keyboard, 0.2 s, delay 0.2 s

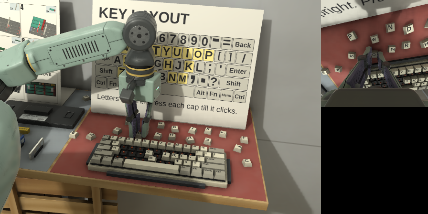R -34 449 661, 0 100 0, 94 0 -34, 14. Camera 474, 2 50 86, 100 -4 0

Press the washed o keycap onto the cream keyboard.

> d1 r20 s1 x14
